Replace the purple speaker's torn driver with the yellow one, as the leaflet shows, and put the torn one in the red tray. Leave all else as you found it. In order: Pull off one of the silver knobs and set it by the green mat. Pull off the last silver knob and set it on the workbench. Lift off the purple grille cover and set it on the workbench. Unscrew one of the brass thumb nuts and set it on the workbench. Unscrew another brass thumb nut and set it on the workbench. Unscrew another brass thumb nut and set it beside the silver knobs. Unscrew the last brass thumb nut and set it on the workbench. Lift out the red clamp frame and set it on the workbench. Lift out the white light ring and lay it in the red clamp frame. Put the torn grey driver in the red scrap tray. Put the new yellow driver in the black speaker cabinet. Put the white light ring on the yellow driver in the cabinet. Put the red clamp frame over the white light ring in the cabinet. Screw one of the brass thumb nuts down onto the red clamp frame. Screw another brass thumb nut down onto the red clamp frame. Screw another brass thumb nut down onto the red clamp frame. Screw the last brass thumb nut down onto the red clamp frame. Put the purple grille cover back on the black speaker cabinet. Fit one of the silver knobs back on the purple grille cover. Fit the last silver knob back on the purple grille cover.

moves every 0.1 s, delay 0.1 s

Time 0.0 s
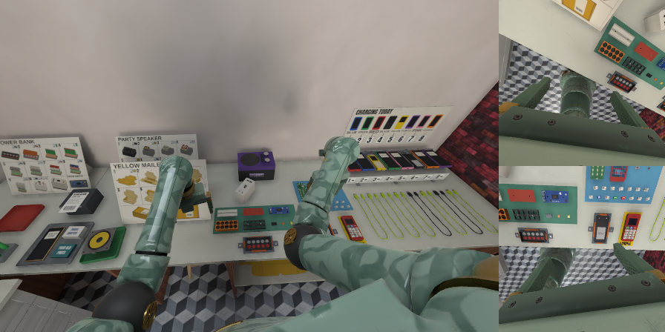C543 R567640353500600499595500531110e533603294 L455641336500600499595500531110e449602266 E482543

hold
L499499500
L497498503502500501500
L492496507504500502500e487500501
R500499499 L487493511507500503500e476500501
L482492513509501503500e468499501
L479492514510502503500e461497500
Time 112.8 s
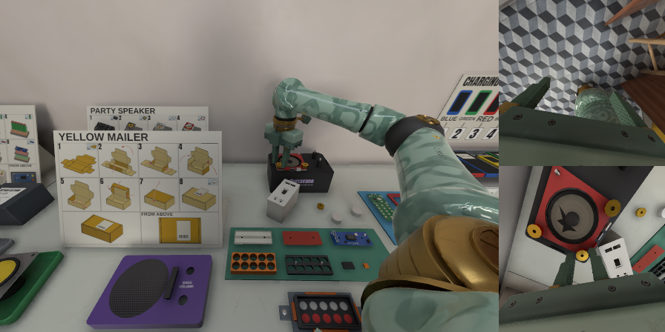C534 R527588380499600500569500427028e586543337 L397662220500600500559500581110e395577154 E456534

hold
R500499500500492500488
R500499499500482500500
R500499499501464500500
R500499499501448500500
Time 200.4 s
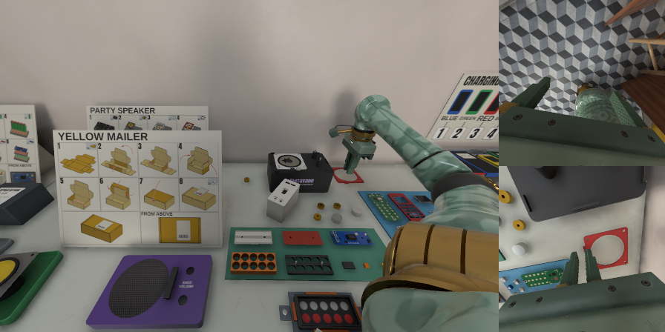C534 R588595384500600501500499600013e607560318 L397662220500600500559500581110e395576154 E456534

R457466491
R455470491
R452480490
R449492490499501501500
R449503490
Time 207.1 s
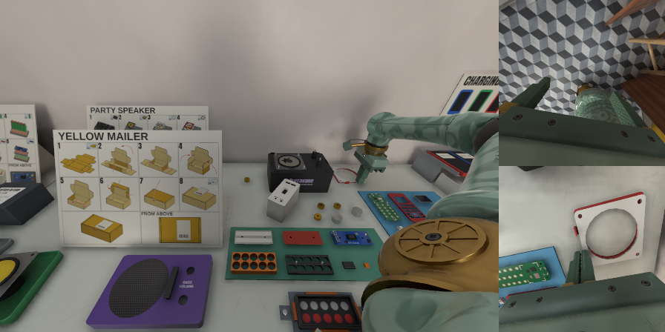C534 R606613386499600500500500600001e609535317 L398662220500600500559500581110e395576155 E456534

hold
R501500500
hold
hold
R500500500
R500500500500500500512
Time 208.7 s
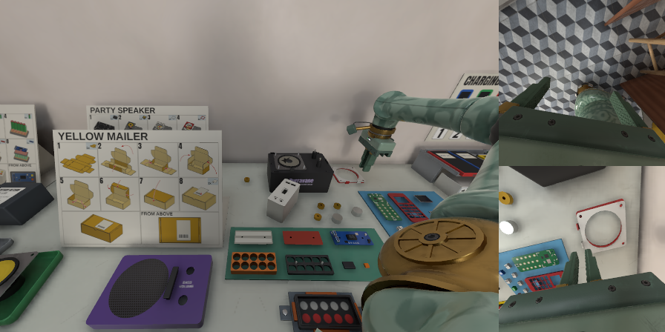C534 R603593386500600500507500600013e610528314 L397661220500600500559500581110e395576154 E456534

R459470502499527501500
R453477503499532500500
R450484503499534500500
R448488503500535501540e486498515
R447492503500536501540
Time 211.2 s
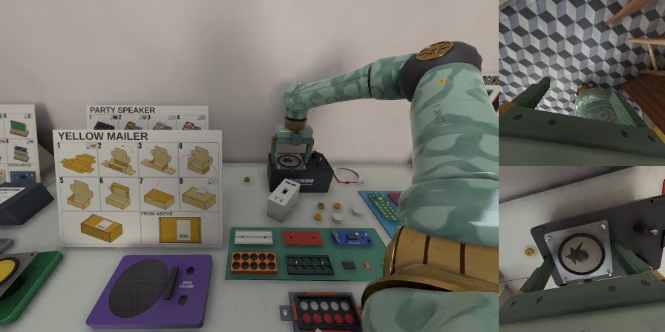C534 R539592390500600501600500499106e578513333 L398661220500600500559500581110e395576154 E456534

hold
hold
hold
R500499500500500500495
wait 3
R501499500500500500490
R501499500500500500490
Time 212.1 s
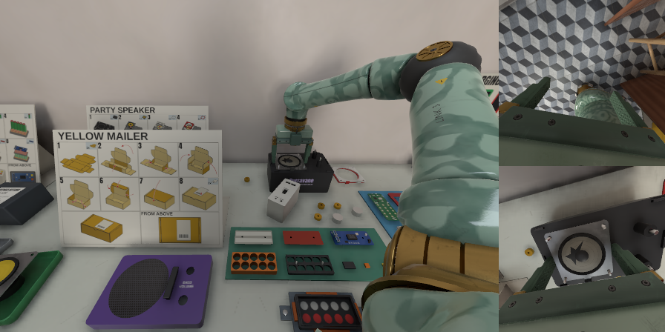C534 R539592390500600500600500499102e578513333 L398661220500600500559500581110e395576154 E456534

R501499499500500500490
hold
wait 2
R500495500 L500487491500498500500
R500490500 L499474483500496500500
R500485499 L499466478500495500500
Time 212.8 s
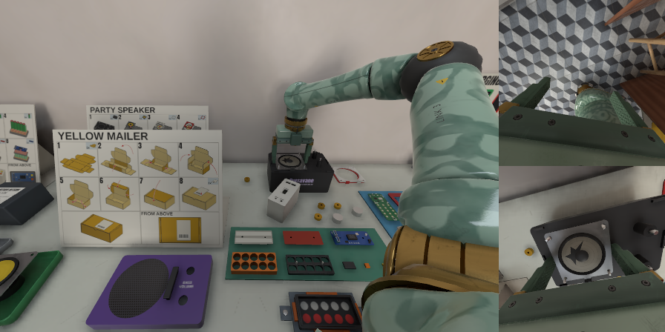C534 R540592390500600500600500499102e578513333 L398658217500600500558500582110e395571150 E456534

R501483499 L499466477500494500500
R501476499 L499465476500494500500
R500469499 L499465477500495499500
R500464499 L499464476500495499500
R499464495500499500500e503491493 L499464476500494500500
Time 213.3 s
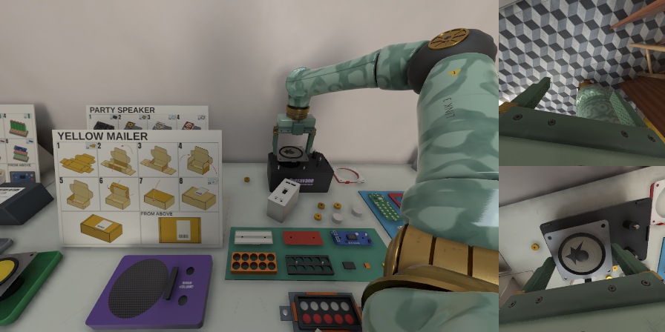C534 R539580390500600500600500499102e578507330 L397640206500600500549500587110e398553138 E456534

R496473478500495500500e516496489 L499465476500494500500
R493483459500490500500 L499465476499494499500
R491491449500486500500 L499464476499494499500
R490494446499485500500 L499465476500495500500
R490496446499486500500 L499465477500495500500
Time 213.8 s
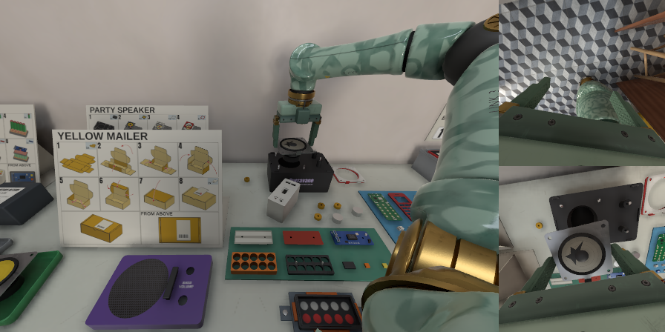C534 R535569371500600501599500517102e589505322 L396619192500600500539500592110e409533128 E456534

R490497446499486500500 L499465477500494499500e530469484
R487497446499486499500 L499465476500494500500e533473485
R483497447499486499500 L498465476500495500500
R479497448499486500500e499493494 L498465476500495500500
R476497450499486500500 L498465477499494499500
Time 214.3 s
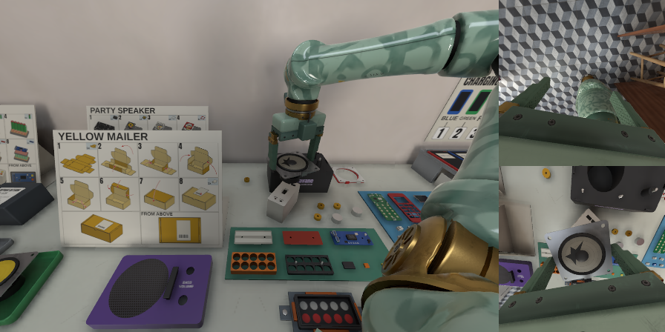C534 R528568346501600501592499539102e593501315 L395602181499600501531500595110e427518120 E456534

R474497452499487500500 L499465476499494499500
R470498453499488500500 L498465477500494500500e533484495
R467498455499488501500 L498469479500495500500
R464498457499488501500e467484507 L499474482500496500500
R464498460499489500500e465492514 L499485489
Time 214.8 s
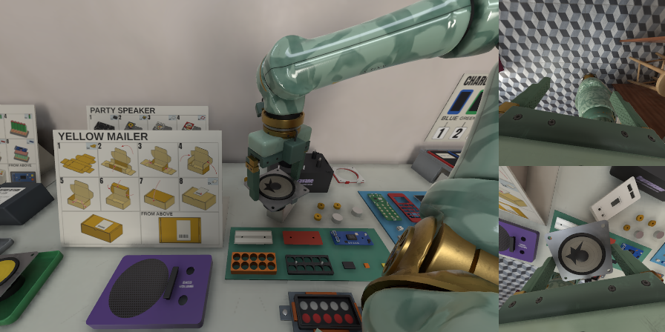C534 R513567323500600501581499558102e580492316 L395585170499600500521500598110e443509118 E456534

R465499462499490500500e463498517 L499494495
R471499468499492501500e468500514
R478499476499494501500e475501511
R488499486
R496499494499499501500 L501500500
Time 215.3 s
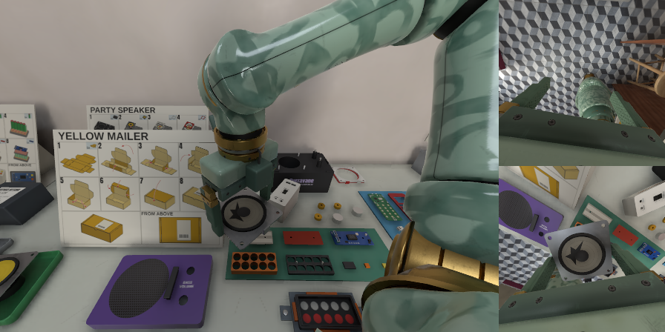C534 R498566307501600501572499569102e565490321 L394582168499600500520500598110e444509118 E456534

hold
hold
hold
B502502500
R500499500 B505505500
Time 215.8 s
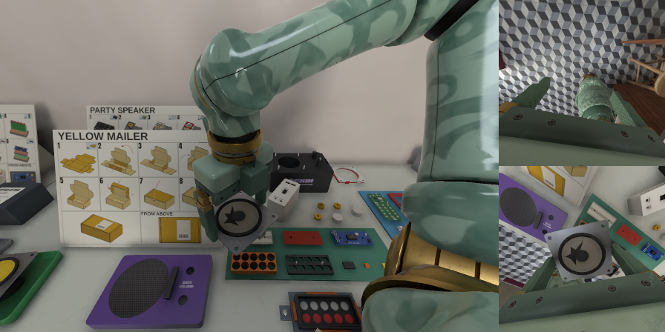C534 R498566306500600500572500570102e565491321 L394582168500600500520500598110e444509118 E456534

B508509500
B511513500
B514517500
B517521501
B520524501
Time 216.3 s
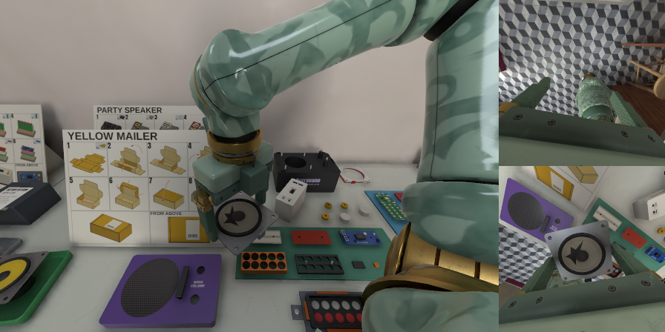C534 R498566306500600500572500570102e563491321 L394582168499600500520500598110e443509118 E456534

B523527501
B526530500
B528532500
B529534501
B531536501
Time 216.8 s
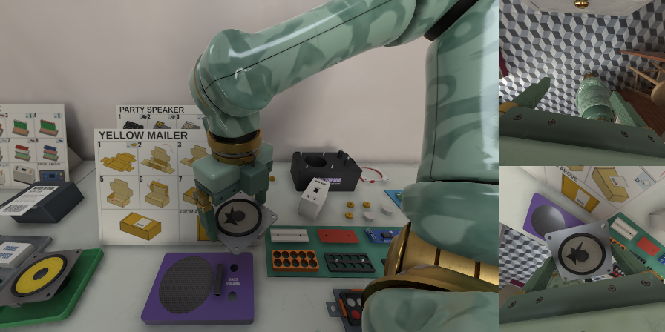C534 R498566306500600500572500570102e563491321 L395582168500600500520500598110e442509118 E456534

B533538501
B533539501
B533539501
B534540501
B534539501
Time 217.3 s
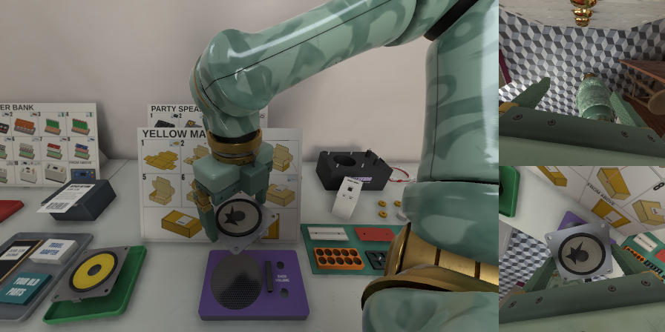C534 R498566306500600500572500570102e563491321 L395582168500600500520500598110e442509118 E456534

B534539500
B532537500
B531536501
B529534501
B528533501
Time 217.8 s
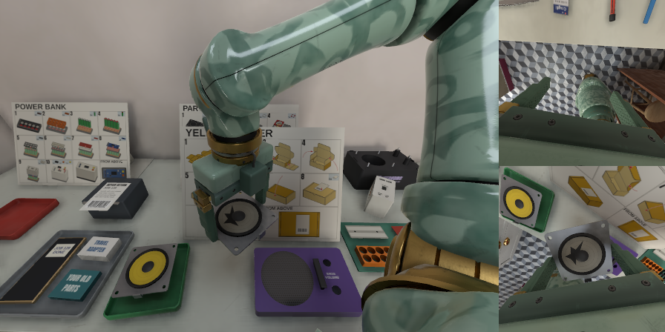C534 R498566306500600500572500570102e563491321 L394582168500600500520500598110e442509118 E456534

B526530501
B523527500
B520524500
B517521500
B515517501
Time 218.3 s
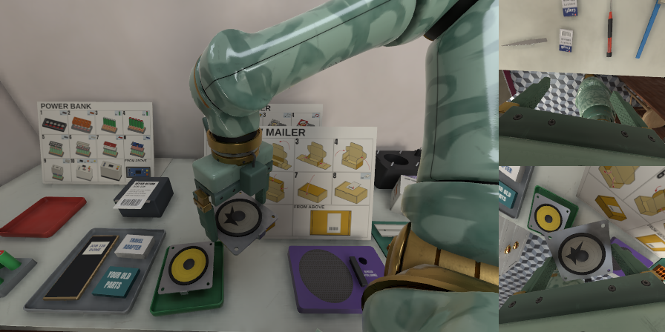C534 R498566306500600500572500570102e564491321 L394582168500600500520500598110e443509118 E456534

B512513501
B508509500
B505506500
B502502502
B502501508
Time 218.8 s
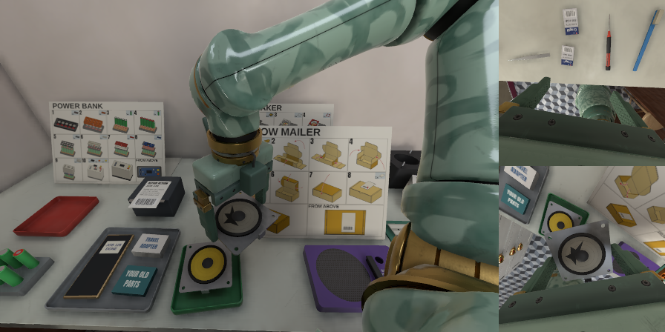C534 R498566306500600500572500570102e565491322 L395582168500600500520500598110e444509118 E456534

B505503519
B509505531
B512506543
B515508553
B517510561
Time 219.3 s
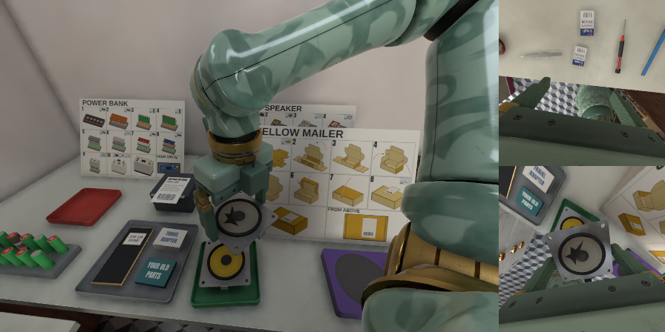C534 R498566306500600500572500570102e562491323 L395582168500600500520500598110e445509117 E456534

B519511569
B521512575
B522513578
B523514580
B523514581
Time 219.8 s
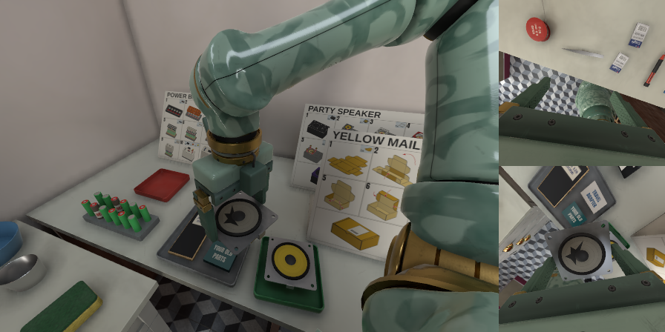C534 R498566306500600500572500570102e560491323 L394582168499600500520500598110e446509116 E456534

B522513580
B521512576
B520511570
B518510563
B515509555
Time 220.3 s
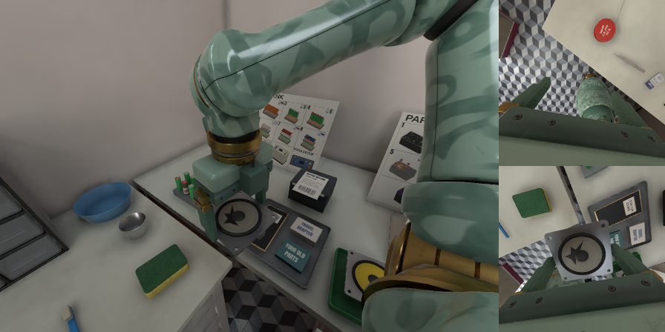C534 R498566306500600500572500570102e562491323 L395582168500600500520500598110e445509117 E456534

B513508546
B510506534
B507503523
B503501511
hold
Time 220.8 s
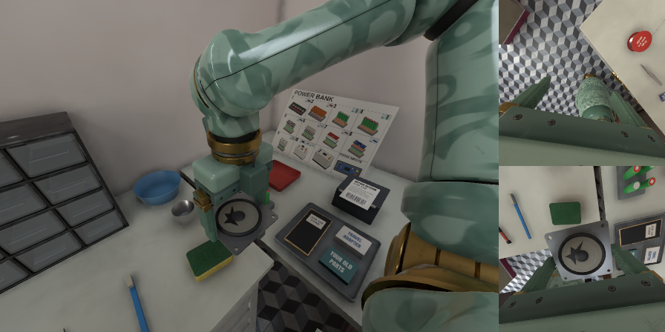C534 R498566306500600500572500570102e565490321 L395582168500600500520500598110e445509118 E456534

hold
hold
hold
R506501514e509515511
R511503529e519526518
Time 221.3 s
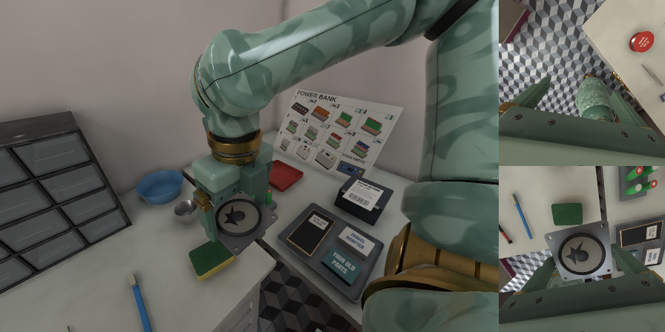C534 R498566307500600500572500570102e567493323 L395582168500600500520500598110e444509118 E456534

R516506542e525530517
R518507547e526529512
R519506549
R519506551
R519506551
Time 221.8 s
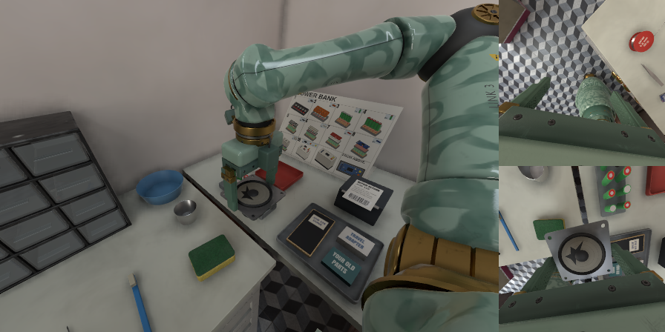C534 R507570329500600500572501570102e580508329 L395582168500600500520500598110e445509118 E456534

R519507551
R519507551501501500500e512523506
R519507551
R520507551
R519507550
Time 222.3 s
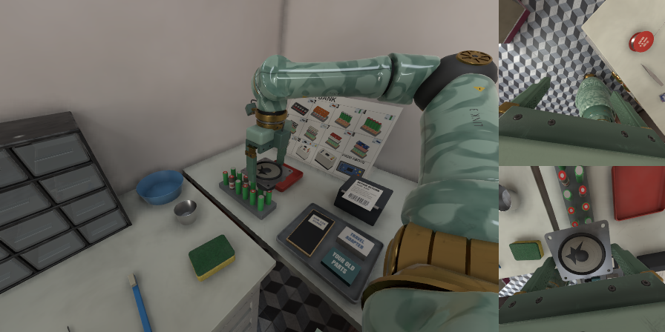C534 R517575356500600500572501569102e585519332 L394582168500600500520500598110e444509118 E456534

R518508550
R518511550
R518516548e491512509
R517521546501500500500
R516525543
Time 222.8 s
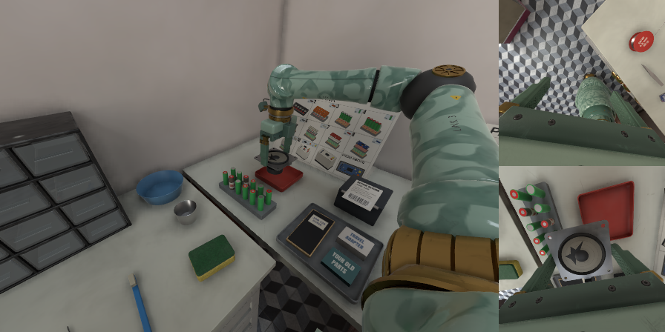C534 R527582382500600499573501569102e581524336 L394582168500600500520500598110e444509118 E456534

R513526538
R510524529
R507519520
R503509510
hold
